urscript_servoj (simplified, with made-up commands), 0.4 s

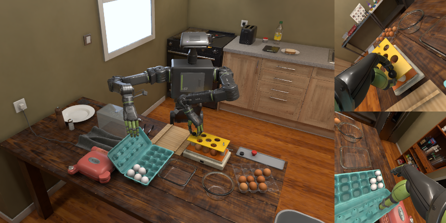R joints 79 69 -62 98 -98 71 -169, 523 -352 1055, 0 1 -100, 96 30 0, 96, tips 15 -12 123, 21 106 124, 4 106 125, -13 107 122, -28 104 102. L joints 96 1 -107 108 77 -107 159, 377 3 922, 1 1 -100, -61 -80 -1, 30, tips 16 -24 125, 23 -69 125, 7 -69 125, -10 -40 66, -21 -39 60. Torso joints 420. Base. Camera 1746 -165 1910, -86 0 -52, -1 100 1
right: servoj([1.3800, 1.2061, -1.0884, 1.7143, -1.7099, 1.2390, -2.9512])
right: rq_move(0)
right: set_thumb([0.015, -0.012, 0.123])
right: set_index([0.021, 0.106, 0.124])
right: set_middle([0.004, 0.106, 0.125])
right: set_ring([-0.013, 0.107, 0.122])
right: set_little([-0.028, 0.104, 0.102])
left: servoj([1.6771, 0.0101, -1.8635, 1.8812, 1.3491, -1.8747, 2.7748])
left: rq_move(175)
left: set_thumb([0.016, -0.024, 0.125])
left: set_index([0.023, -0.069, 0.125])
left: set_middle([0.007, -0.069, 0.125])
left: set_ring([-0.010, -0.040, 0.066])
left: set_little([-0.021, -0.039, 0.060])
set_torso([0.420])
set_base([0.000, 0.000, 0.0000])

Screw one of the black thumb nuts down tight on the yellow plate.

right: servoj([1.3868, 1.2084, -1.0978, 1.7148, -1.7071, 1.2353, -2.9511])
left: servoj([1.5549, 0.0395, -1.7603, 1.8811, 1.2469, -2.0040, 2.7362])
left: rq_move(197)
left: set_thumb([0.015, -0.030, 0.125])
left: set_index([0.023, -0.065, 0.125])
left: set_middle([0.007, -0.064, 0.125])
left: set_little([-0.021, -0.039, 0.059])
set_base([0.000, 0.000, 0.0005])
